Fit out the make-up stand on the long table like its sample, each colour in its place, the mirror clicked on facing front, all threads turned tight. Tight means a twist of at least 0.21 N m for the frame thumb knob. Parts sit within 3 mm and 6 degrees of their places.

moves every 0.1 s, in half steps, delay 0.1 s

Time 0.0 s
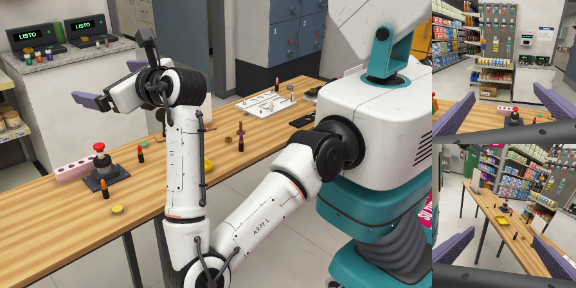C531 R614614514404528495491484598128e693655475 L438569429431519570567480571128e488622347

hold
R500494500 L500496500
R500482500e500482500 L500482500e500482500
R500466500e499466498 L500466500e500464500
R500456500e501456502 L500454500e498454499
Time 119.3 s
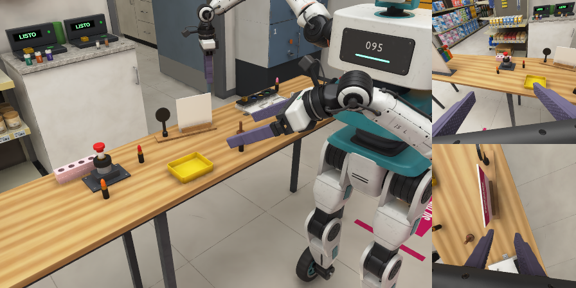C531 R488638605500600500482500598045e553539611 L512605436424550541547500588128e625608396

B566500500
B564500500
B561500500
B556500500
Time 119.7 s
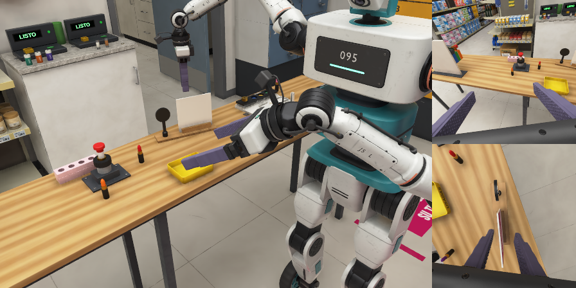C531 R462638584500600500482500598045e530539592 L486605414424550541547500588128e602608376

B551500500
B545500500
B538500500
B530500500
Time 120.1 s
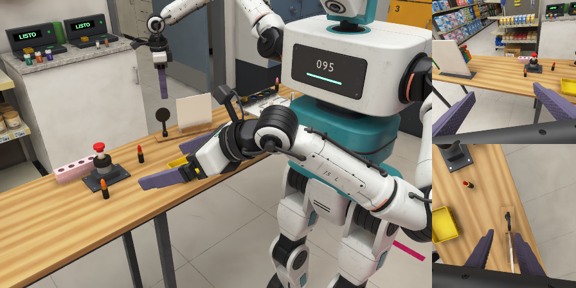C531 R446638570500600500482500598045e512539577 L470605401424550541547500588128e584608361

B523500500
B514500500
B506500500
hold
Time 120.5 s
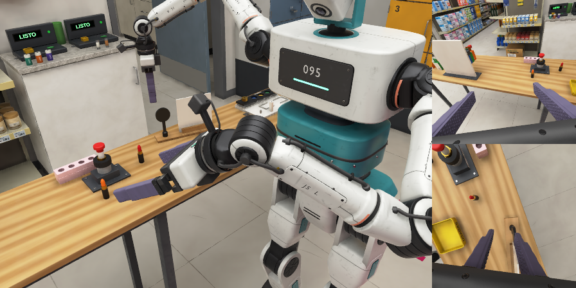C531 R435638562500600500482500598045e504539570 L459605392424550541547500588128e576608355

hold
hold
hold
hold
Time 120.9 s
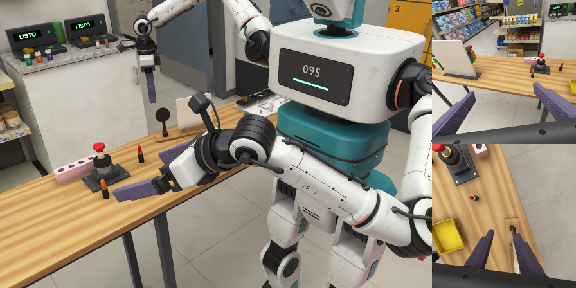C531 R436638562500600500482500598045e503539570 L460605392424550541547500588128e576608354

hold
R484508489496496505500
R468518479494492513503
R453528468493490519500
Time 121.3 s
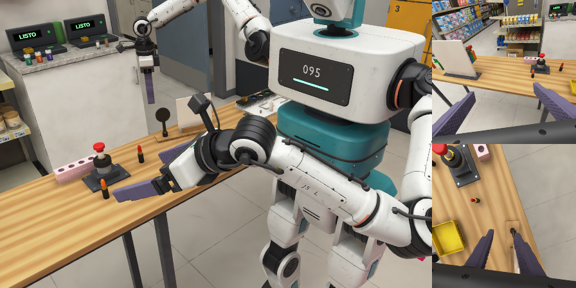C531 R433639560497600498480501598045e503540570 L460605392424550541547500588128e576608354

R441532459490488522505
R434536453489486526500
R430538452488484528500
R429538449486484527500
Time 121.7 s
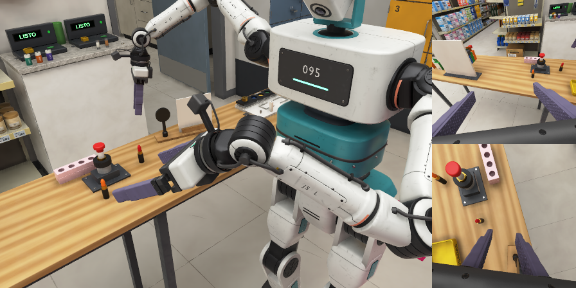C531 R420646551480597489470505595050e500546572 L459605392424550541547500588128e576608354

R427536449486484529505
R429536449488484530500
R429536449488484530500
R431536450488484530500
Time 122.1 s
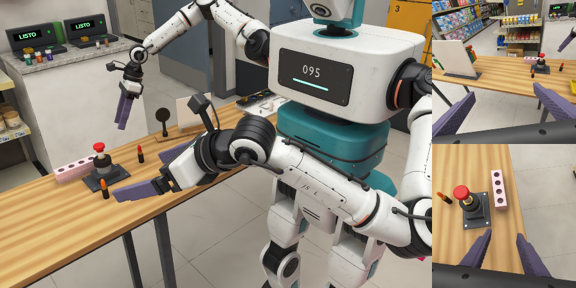C531 R404655539462589476457506590055e494557574 L460605392424550541547500588128e576608354

R431536450488484530504
R431534448488484528500
R433534448486484527500
R438532454487484525500
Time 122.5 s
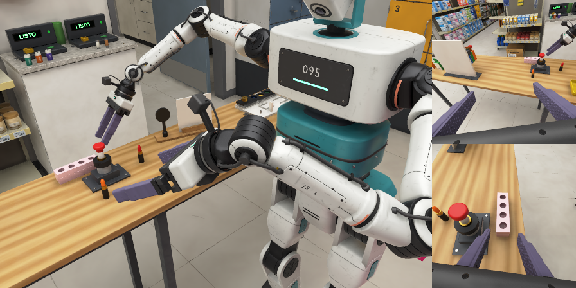C531 R390662529450578464446505584059e487571572 L460605392424550541547500588128e576608354

R445528460489486524503
R457520469494490521500
R470512479496494515500
R486506490
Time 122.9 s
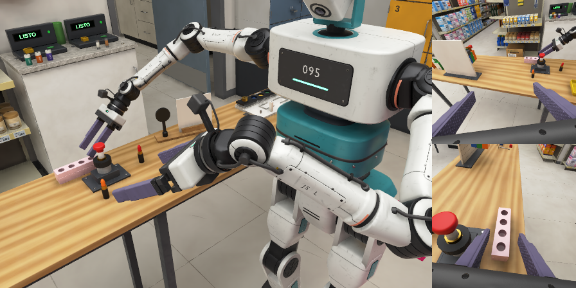C531 R378668520441565452437501578062e479583566 L459605392424550541547500588128e576608354

hold
hold
hold
R496512493
R492526485500498500500
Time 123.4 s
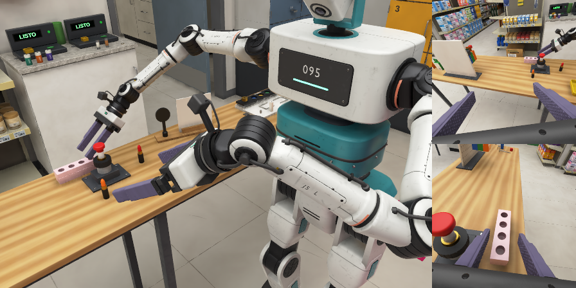C531 R376669519440563451436500577062e478585565 L460605392424550541547500588128e576608354

R490536483
R489538487
R489532489
R491526493
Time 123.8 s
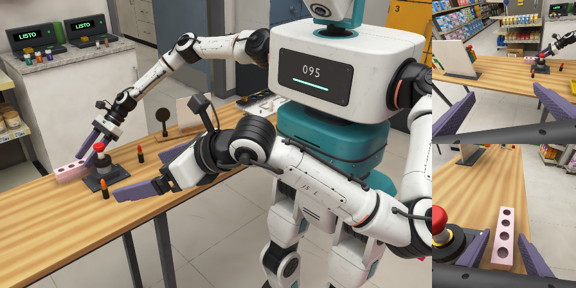C531 R374676515441563450436500576062e475590561 L459605392424550541547500588128e576608354

R495516496
hold
hold
hold
R500498500500500500469
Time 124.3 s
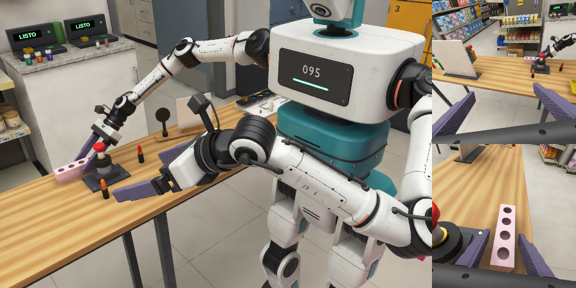C531 R373679514441563450436500577062e474594558 L460605392424550541547500588128e576608354

hold
hold
hold
hold
hold
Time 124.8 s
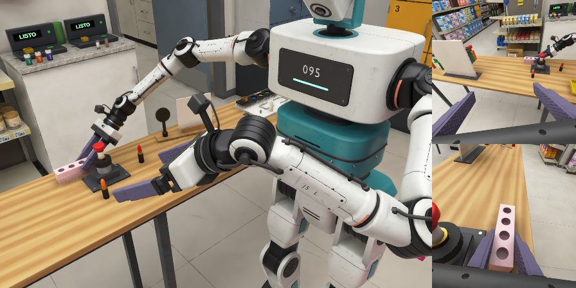C531 R373679514441563450436500577040e474593558 L459605392424550541547500588128e576608354

R500490500
R499472502
R499448502
R500430500
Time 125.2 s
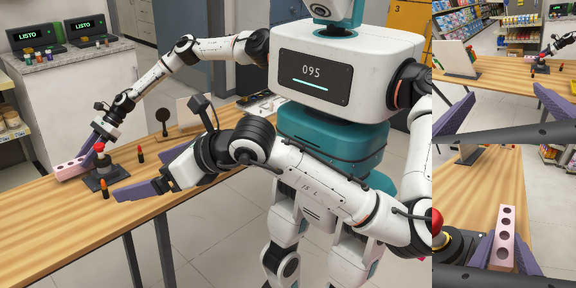C531 R373675515441563450436500577040e474592559 L459605392424550541547500588128e576608354

R500416500
R502410501
R502406501
R501404498
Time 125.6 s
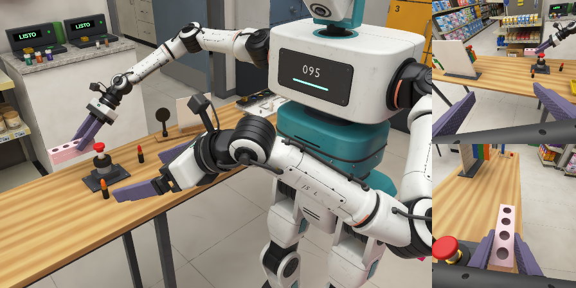C531 R373656515441563450436500577040e478583565 L459605392424550541547500588128e576608354

R500410500
R500418500
R501432498
R498450499
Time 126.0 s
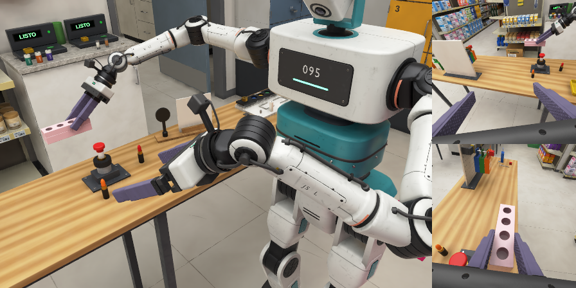C531 R373637515441563450436500577040e483578570 L459605392424550541547500588128e576608354

R498470499
R500488500
hold
R500500500
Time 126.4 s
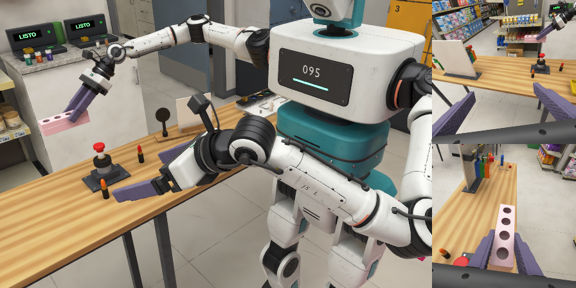C531 R373632515441563450436500577040e484577570 L459605392424550541547500588128e576608354

hold
B498500500
B495500500
B491500500
B486500500
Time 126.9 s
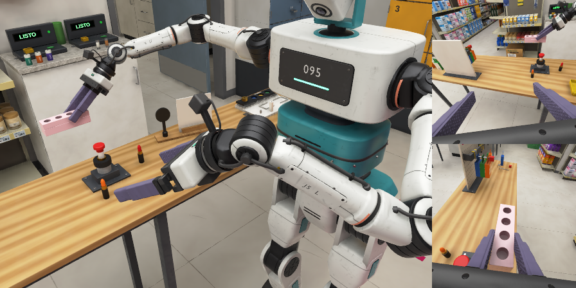C531 R374632515441563450436500577040e485577571 L460605393424550541547500588128e576608355

B481500500
B476500500
B471500500
B467500500
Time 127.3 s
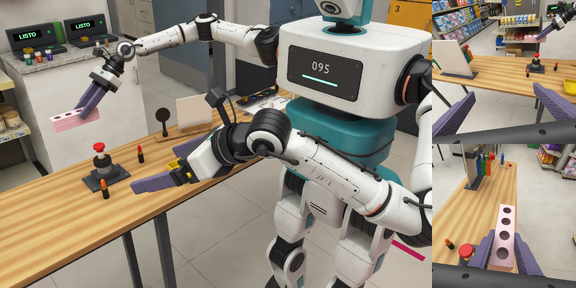C531 R381632521441563450436500577040e491577576 L468605399424550541547500588128e583608360

B463500499
B458500499
B454500500
B451500500
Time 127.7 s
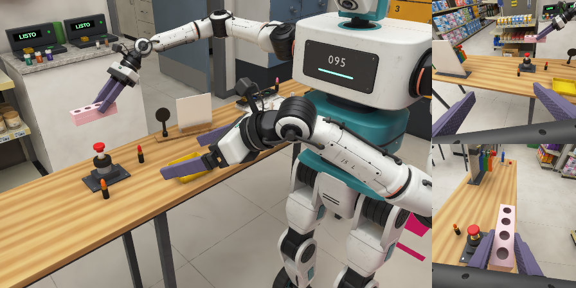C531 R395632533441563450436500577040e504577587 L481605410424550541547500588128e595608371

B448500500
B444500500
B441500500
B439500499
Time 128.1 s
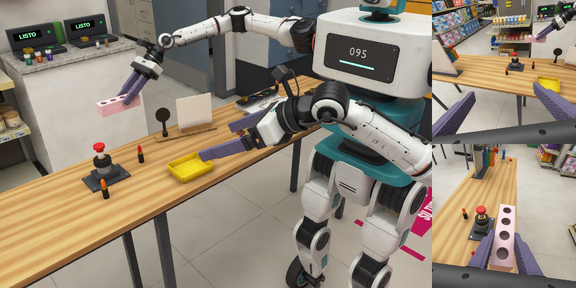C531 R413632548441563450436500577040e522577602 L499605426424550541547500588128e613608386

B436500499
B434500500
B432500500
B430500499
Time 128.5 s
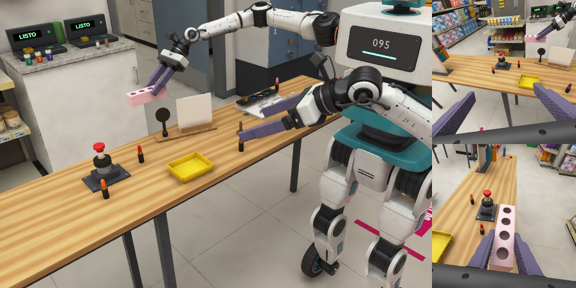C531 R436632567440563450436500577040e544577620 L522605445424550541548500588128e635608404

B429500499
B428500500
B428500500
B428500500
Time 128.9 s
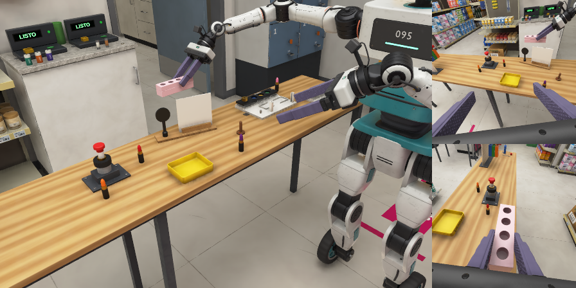C531 R460632588440563450436500577040e568577641 L546605465424550541548500588128e659608424

B428500499
B428500499
B428500500
B429500500
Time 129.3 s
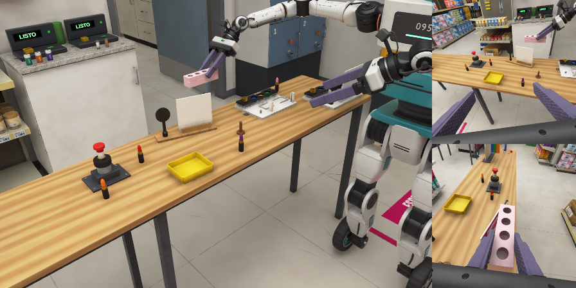C531 R486632609440563450436500577040e594577662 L571605486424550541548500588128e684608445

B431500500
B433500499
B435500499
B438500500
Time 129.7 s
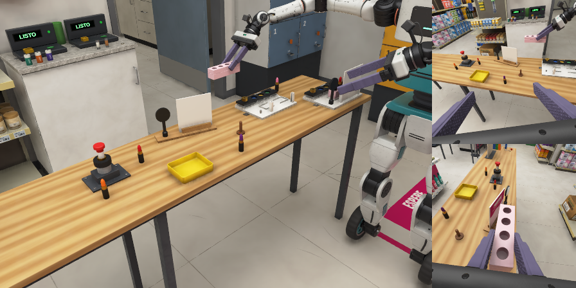C531 R509632629440563450436500577040e618577682 L595605506424550542548500588128e708608465

B440500500
B443500500
B446500500
B449500499
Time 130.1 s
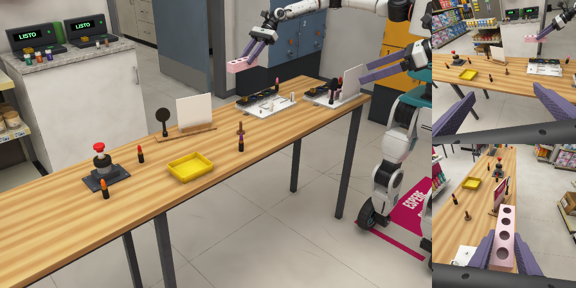C531 R530632646440563450436500577040e639577699 L616605523424550541548500588128e729608482

B452500499
B457500500
B461500500
B465500500
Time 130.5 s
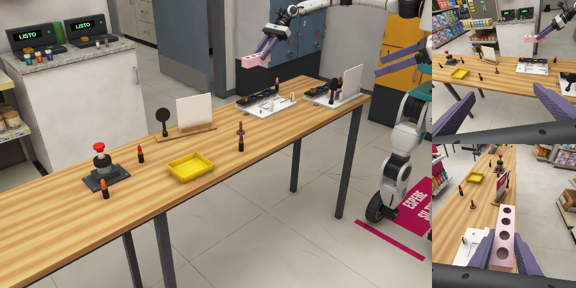C531 R544632658440563450436500577040e656577713 L630605535424550542548500588128e746608496

B469500500
B474500500
B478500500
B483500500
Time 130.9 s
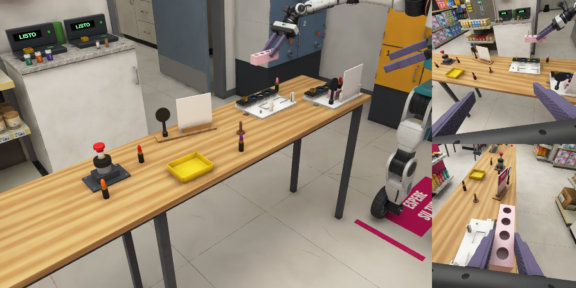C531 R556632668440563450436500577040e667577722 L642605544424550542548500588128e757608505

B488500500
B493500500
hold
hold
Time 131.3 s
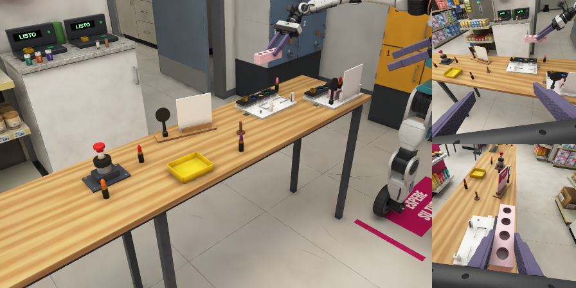C531 R560632671440563450436500577040e671577725 L645605547424550542548500588128e761608508

R501502498
R503514488
R504530476
R504548462
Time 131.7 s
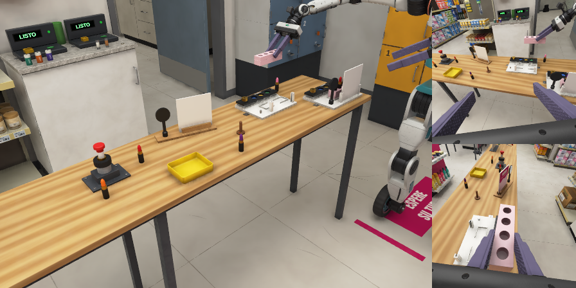C531 R560633669440563450436500577040e671577725 L645605547424550542548500588128e761608508

R507562450
R510570442
R510572442
R510574441
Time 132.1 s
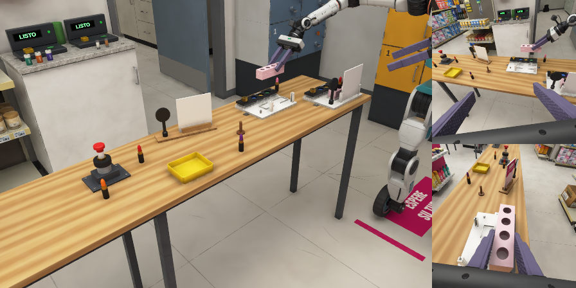C531 R562648657440563451436500577040e667580722 L645605547424550542548500588128e761608508

R512576443500498500500
R510570449
R507564458
R504552476
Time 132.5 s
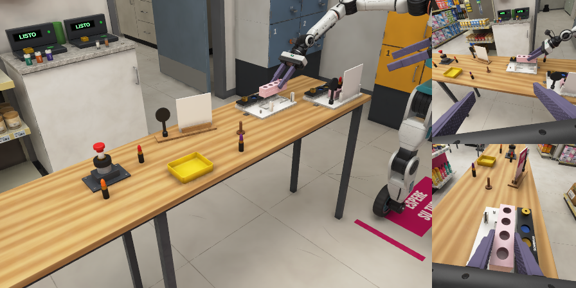C531 R564665645441563450436500577040e661587715 L645605547424550542548500588128e761608508

R502538494
R500518500
hold
hold
